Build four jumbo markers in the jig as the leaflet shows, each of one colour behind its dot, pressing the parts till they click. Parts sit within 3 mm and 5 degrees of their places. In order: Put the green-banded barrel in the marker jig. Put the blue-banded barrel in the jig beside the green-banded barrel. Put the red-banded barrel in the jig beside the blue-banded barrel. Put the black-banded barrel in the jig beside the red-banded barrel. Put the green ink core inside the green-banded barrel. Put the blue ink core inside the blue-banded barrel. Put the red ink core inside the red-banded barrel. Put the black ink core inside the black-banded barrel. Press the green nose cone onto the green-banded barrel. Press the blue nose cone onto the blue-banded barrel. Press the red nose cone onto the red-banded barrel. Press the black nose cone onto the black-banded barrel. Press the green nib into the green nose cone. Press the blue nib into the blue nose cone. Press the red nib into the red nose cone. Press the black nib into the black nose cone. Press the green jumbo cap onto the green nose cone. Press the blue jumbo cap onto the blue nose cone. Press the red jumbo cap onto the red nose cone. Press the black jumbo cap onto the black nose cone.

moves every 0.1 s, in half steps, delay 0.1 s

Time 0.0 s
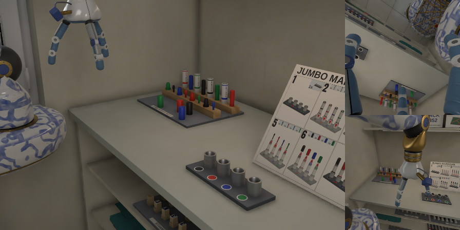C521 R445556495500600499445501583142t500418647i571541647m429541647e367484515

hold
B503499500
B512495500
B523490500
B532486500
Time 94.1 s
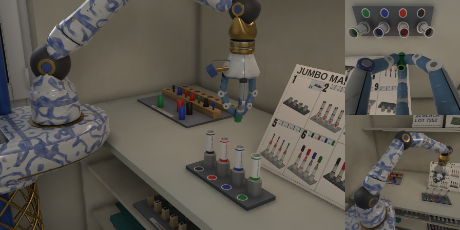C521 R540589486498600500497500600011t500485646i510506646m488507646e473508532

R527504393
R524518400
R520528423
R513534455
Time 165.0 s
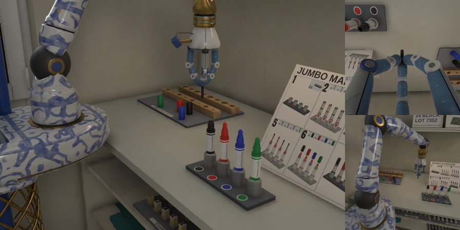C521 R521578518499600501497499600004t500489646i508505647m491505646e449492547

R516504394e545520471
R514516407e544522473
R511528436499498497500
R507532468
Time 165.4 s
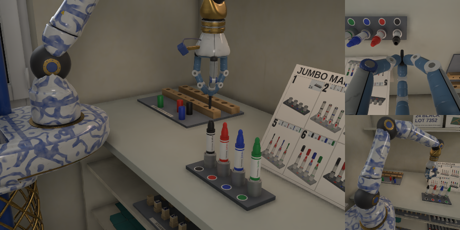C521 R523580500498600501497499600004t500489646i508505647m491505646e456495542

R502522487
hold
hold
hold
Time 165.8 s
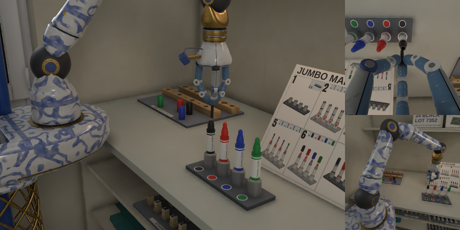C521 R523584497499600500496500600004t500489646i508505647m491505646e459497541

hold
R497504505497502501500
R497506507495502502500
R497508505
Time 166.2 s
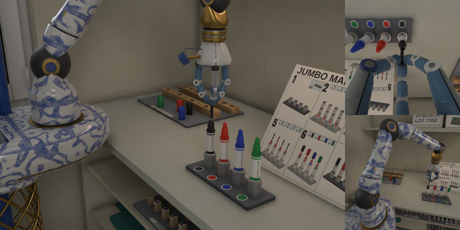C521 R523584498499600499497501600004t500489646i508505647m491505646e459497542

R500508500
R500510500i479487484m519488486
R500512500
R500520500
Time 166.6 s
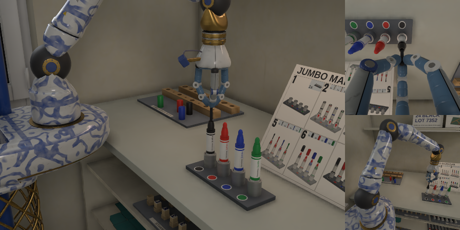C521 R523586498498600498497502600004t500489646i508505646m491505646e459497542

R500528500
R500534500
R500538500
R501534498
